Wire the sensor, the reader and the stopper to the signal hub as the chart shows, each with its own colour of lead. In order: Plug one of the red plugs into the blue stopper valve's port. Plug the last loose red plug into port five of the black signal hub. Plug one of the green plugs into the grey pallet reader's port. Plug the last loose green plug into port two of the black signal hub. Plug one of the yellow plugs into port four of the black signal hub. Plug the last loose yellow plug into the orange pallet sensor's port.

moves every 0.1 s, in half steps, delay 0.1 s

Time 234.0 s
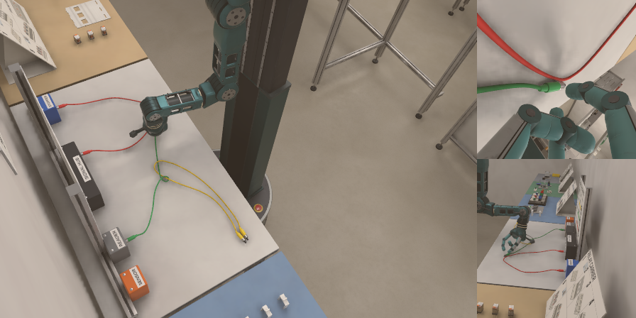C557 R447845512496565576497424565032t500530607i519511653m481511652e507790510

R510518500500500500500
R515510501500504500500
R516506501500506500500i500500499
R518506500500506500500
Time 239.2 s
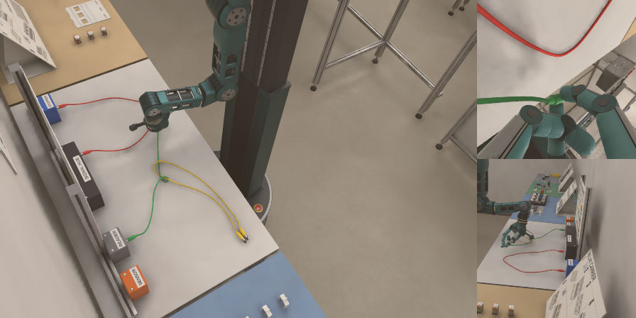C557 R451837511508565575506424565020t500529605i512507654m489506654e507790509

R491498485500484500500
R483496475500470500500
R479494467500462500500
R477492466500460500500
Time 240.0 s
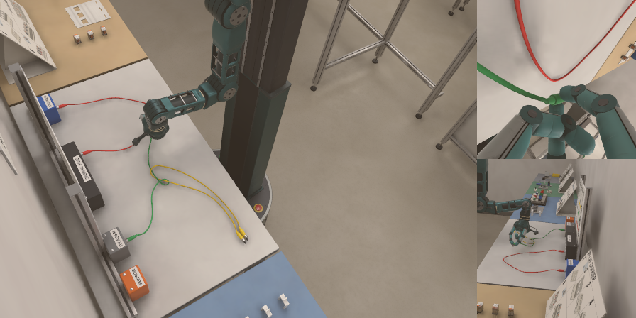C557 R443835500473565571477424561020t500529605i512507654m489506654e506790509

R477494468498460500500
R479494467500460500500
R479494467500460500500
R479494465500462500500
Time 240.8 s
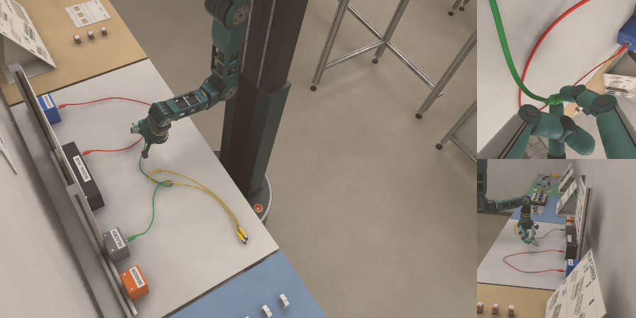C557 R433832486441565547449424540020t500529605i512507654m489506654e507790510

R482496463500462500500
R482496461500460500500
R482496459500460500500
R484496458500460500500
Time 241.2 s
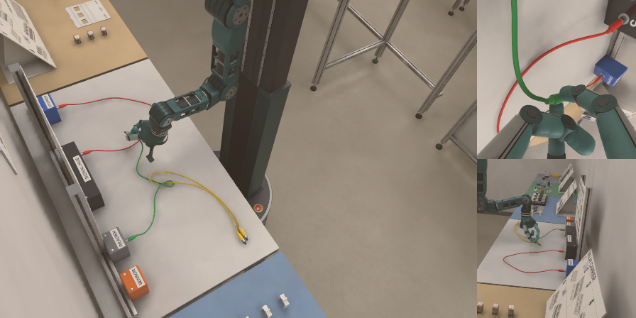C557 R429831478430565529440424525020t500529605i512507654m489506654e506790510

R484496458500462498500
R486496458500462498500
R486496458500460500500
R485498456500460500500
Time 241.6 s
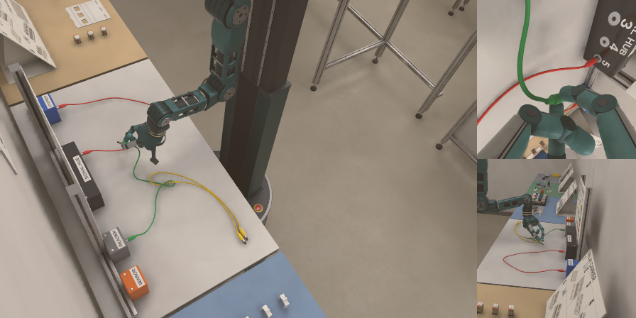C557 R425831467425566506435424504020t500529605i512507654m489506654e505790509

R485498456498462500500
R487498456500462500500
R487498456500460500500
R487498454500460500500
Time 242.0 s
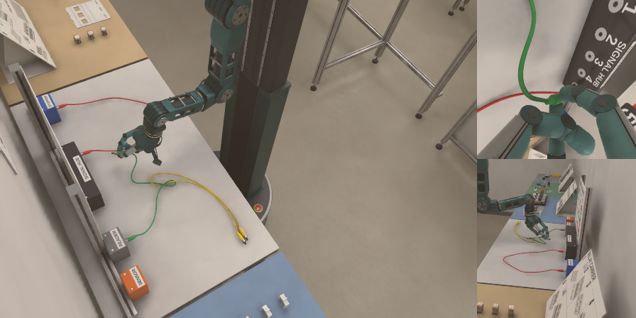C557 R423830458426566487436424488020t500529605i511507654m489506654e503790507

R485498454500462500500
R485498456500462500500
R485496454500460500500
R488498458500464498500
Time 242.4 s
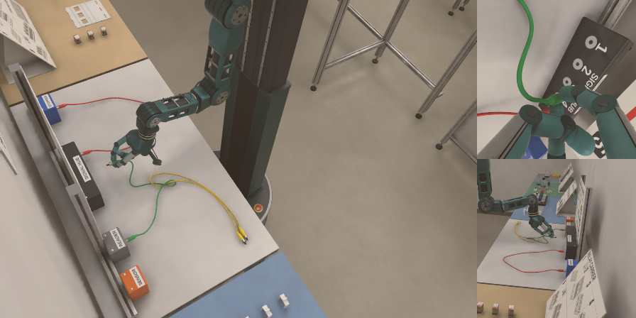C557 R420830448432565467441424471020t500529605i511507654m489506654e499790504

R491498473500478498500
R496498491500492500500
hold
hold
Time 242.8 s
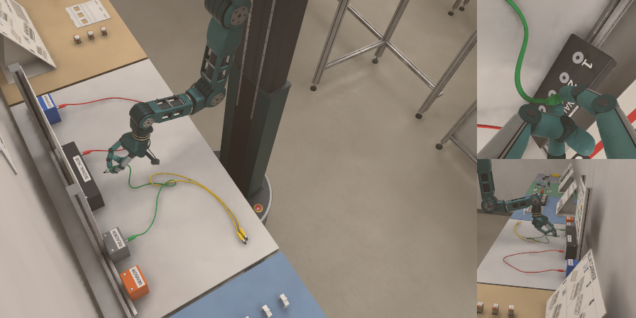C557 R418829443438566458446425463020t500529605i511507654m489506654e496790501

R502500502500500500500
hold
hold
hold
R493524495500502500500
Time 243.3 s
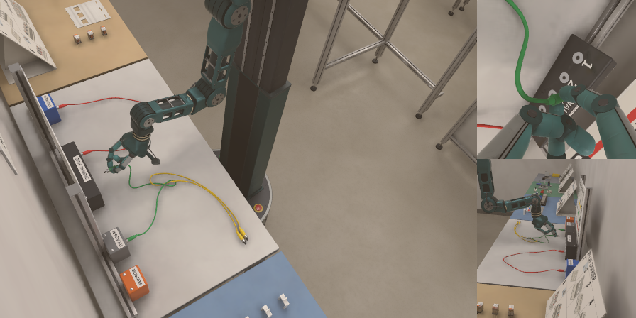C557 R419829443438566458446425463020t500529605i511507654m489506654e496790501

R484546489500504500500
R479552486500506500500
R478542484
R477526484
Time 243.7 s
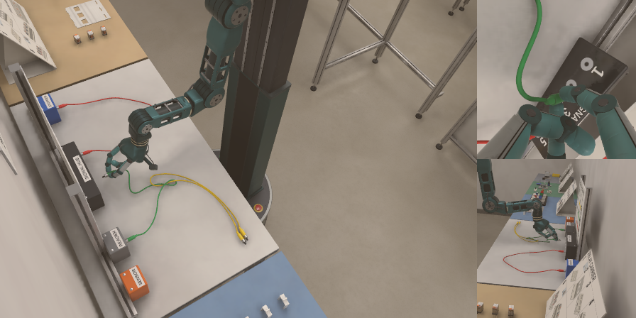C557 R416837442437566459445425464020t500529605i511507654m489506654e494789500

R479510486
R486500493
R495500497
hold
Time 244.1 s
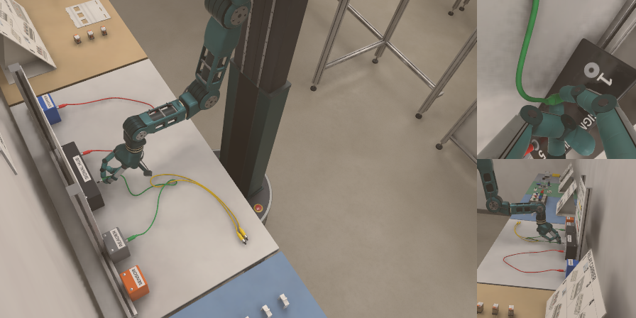C557 R412840439436566460445425465020t500529605i511507654m489506654e490788497

hold
R500498500
R498498498
R489498494
R482498489
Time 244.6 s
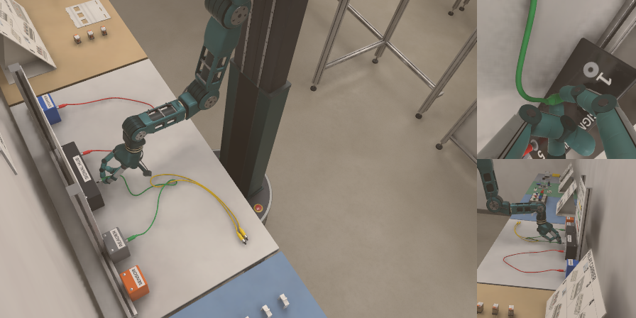C557 R411840438436566460445425465020t500529605i511507654m489506654e489788496

R486498491
Ri502501501
Rt500500498
hold
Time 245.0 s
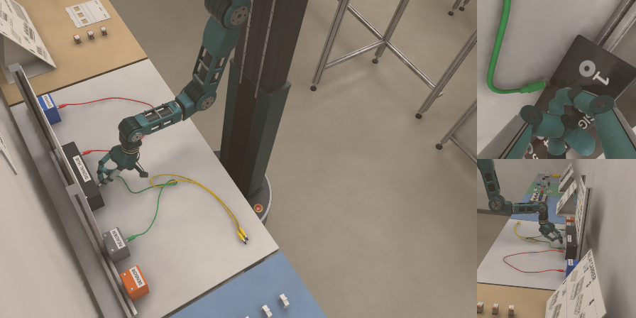C557 R409840437436566460445425465013t500529604i509505653m496502650e488788495

Ri506503500m493504501
Ri506503500m494504501
Rm493504501
Rt500500501i504502500m492505502
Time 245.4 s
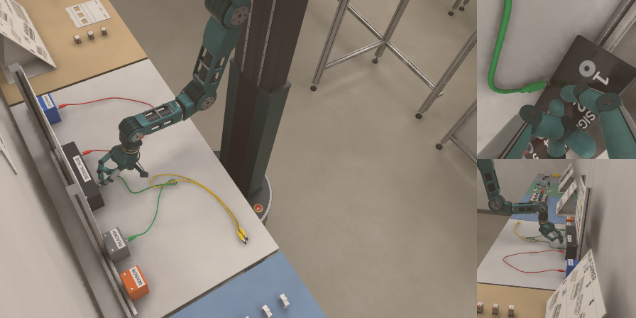C557 R409840437436566460445425465019t500529603i514508653m492504650e488788495

Rm491505502
Rt500500502
Rm496502501
hold
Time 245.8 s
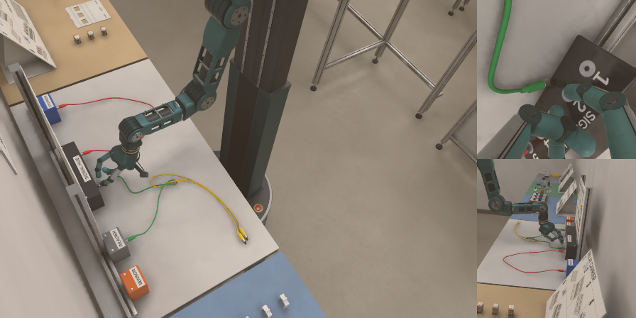C557 R409840437436566460445425465028t500529604i517510653m484509652e488788495

Rt500500498
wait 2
Ri502501500m498501501
hold
Rt500500501m498501500
hold
Rt500500502
Rt500500502
Rt500501502
Rt500501502
hold
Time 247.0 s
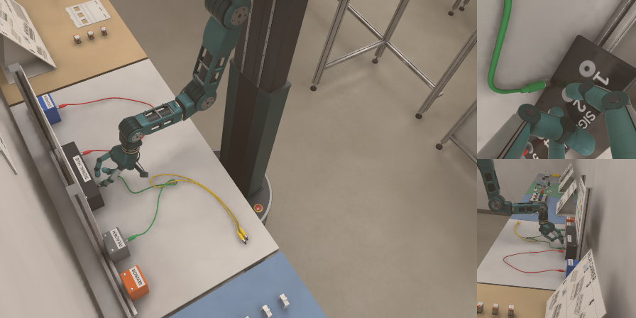C557 R409840437436566460445425465032t500530607i519511653m481511652e488788495

hold
R500512508500486500500
R497522515500470500500
R498532519500464500500
R497532515498470500500
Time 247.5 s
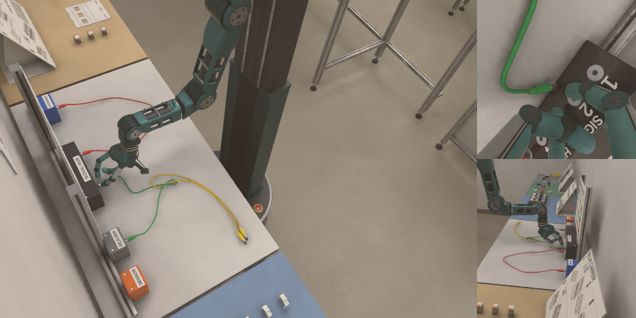C557 R409843439444566450451425456032t500530607i519511653m481511652e487788497

R498532509500482500500
R498526502
R500516500
hold
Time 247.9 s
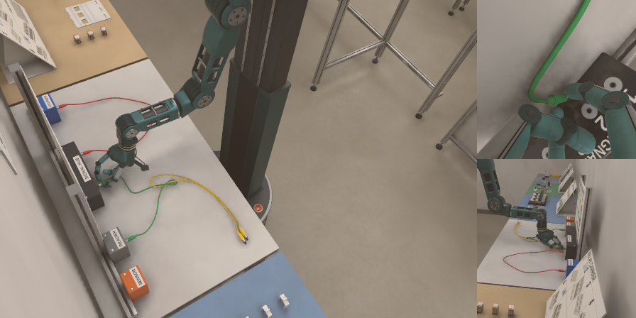C557 R409849440448566445455424452032t500530607i519511653m481511652e486788497

hold
hold
Ri494497500m506497501
Ri494497501
hold
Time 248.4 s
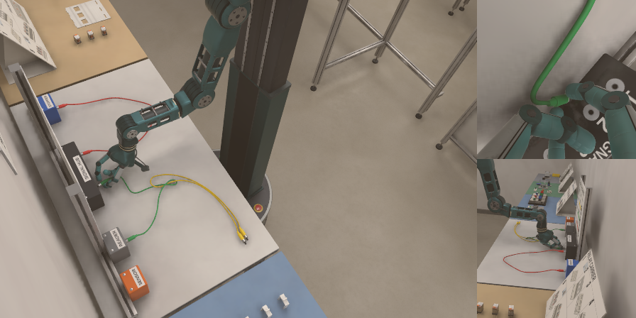C557 R409849440448566445455425452031t500530607i518510653m482510653e486788497

Ri493496499m507496499
Ri493496499
R500502500500500500500i492496498m507496498
R500504500i491495497m508495498
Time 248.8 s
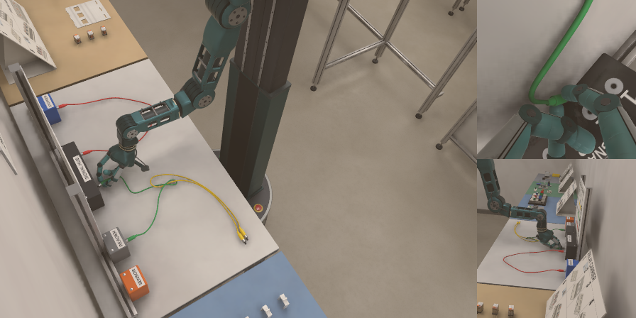C557 R409849440448565445455424453022t500530607i513507654m488507654e486788497

Ri489494495m509495497
Ri488493494m510494496
Ri488493493m512493493
Rm511493494
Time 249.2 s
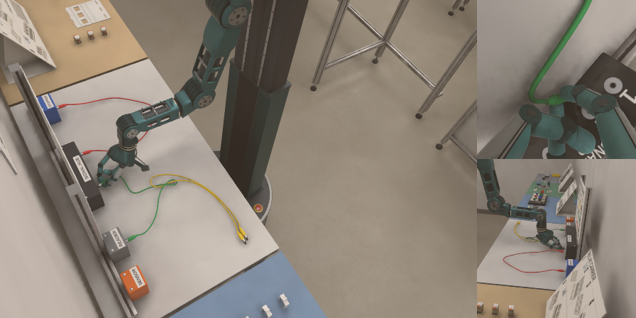C557 R409848440448565445455424453021t500530607i512507655m489506654e487788497

Rt500499498
hold
R502500500t500499498i488493493
R504492501
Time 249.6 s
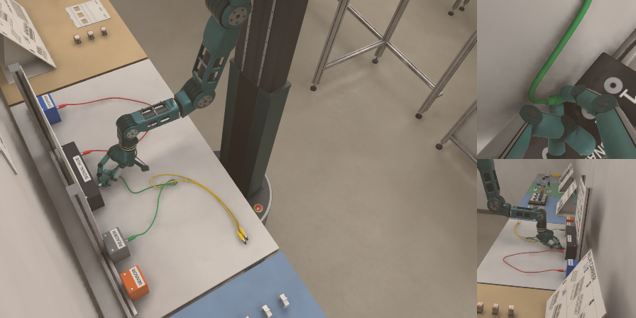C557 R409848440448565445455424453020t500529605i512507654m489506654e487788497

R508482500500508500500
R512474498500518500500
R520470496502526498500
R520468496502528498500
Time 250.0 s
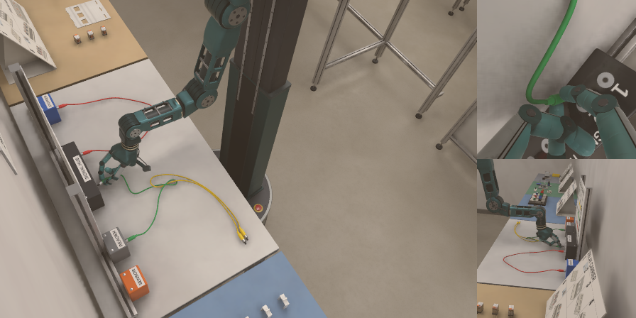C557 R411845440444566450451425456020t500529604i511507654m489506654e489788498

R511474492500524500500
R500484490500516500500
R495492493
hold
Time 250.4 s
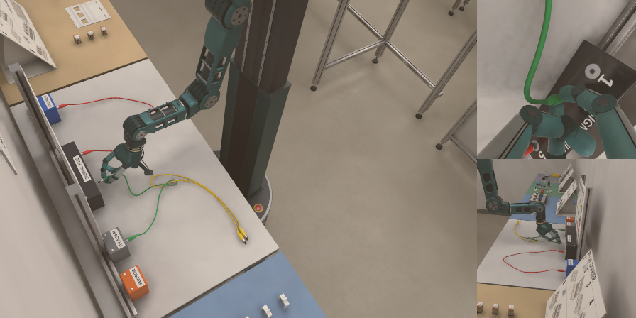C557 R412840439437566459444425464020t500529604i511507654m489506654e490788497

R500500500
hold
hold
R498500500
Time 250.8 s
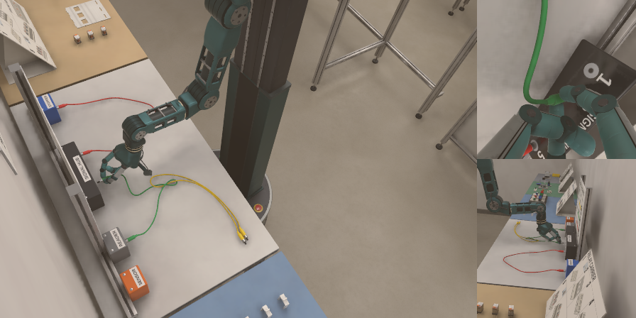C557 R412840439437566459444425464020t500529604i511507654m489506654e490788497

R496500499
R489500494
R484500489
hold
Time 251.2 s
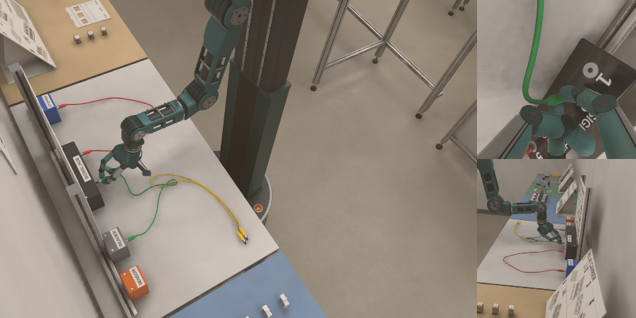C557 R410840438437566459444425464020t500529604i511507654m489506654e488788495

R495500497
hold
hold
Ri506503501m494503500
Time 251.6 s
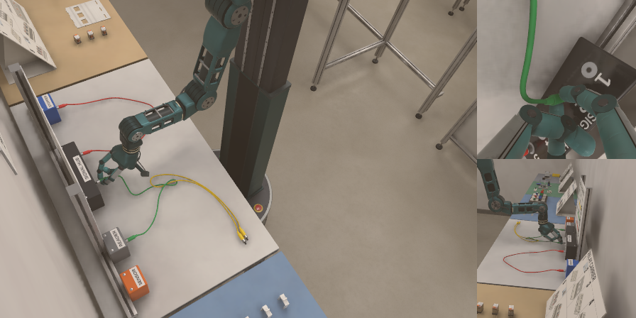C557 R410840437437566459444425464020t500529604i511507654m489506654e488788495

Ri506503500
Rt500500501
Ri504502500m494503500
R500500500i501501499m498501499
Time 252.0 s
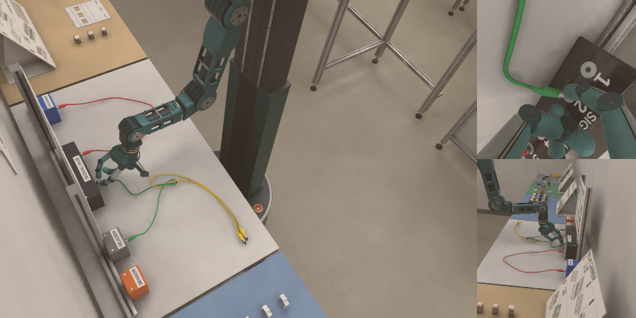C557 R409840437437566459445425464027t500529605i516509654m484509654e488788495

Rt500500498
hold
hold
hold
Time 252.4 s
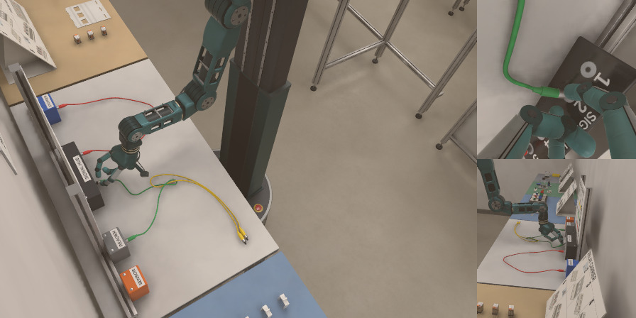C557 R409840437437566459444425464029t500529603i517510653m483510653e488788495

R505514505502502498500t500500502
R508528511503502495500
R511534514503500495500t500500503
R511532512503500495500
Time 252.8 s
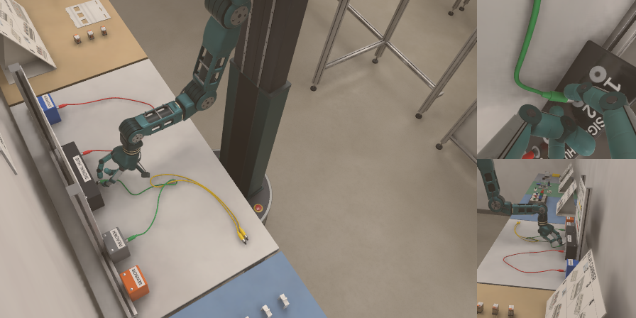C557 R411844439439568461443427463029t500529605i517510653m483510653e488788495

R508520509
hold
hold
R500500500
Ri492495499m508495499
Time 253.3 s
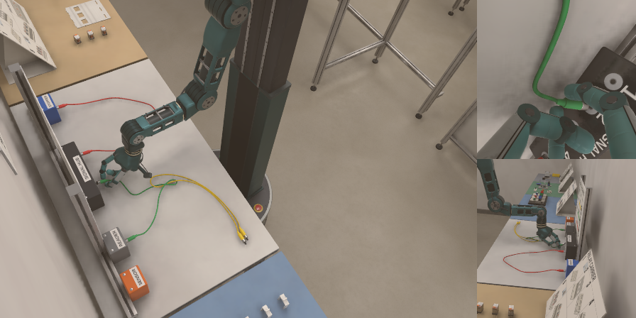C557 R412847440440570461442428462029t500529606i517510653m483510653e488788496

Ri491495500m509495500
Ri491495499m509495499
Rt500501500i494496499m507496499
Ri490494497m511494497
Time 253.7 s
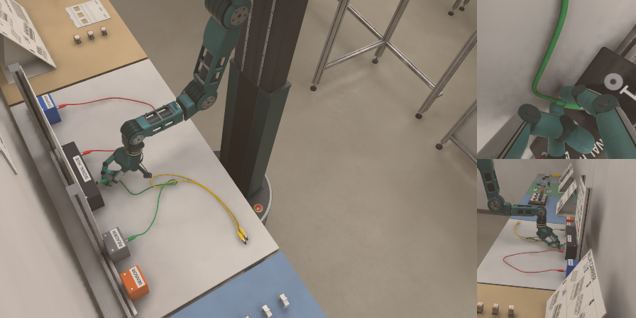C557 R412847440440570461442428462020t500529606i511506654m488507654e488788496

Ri488493496m512493496
Ri486492494m514492494
Rt500500499i484491491m517490490
Rt500499498
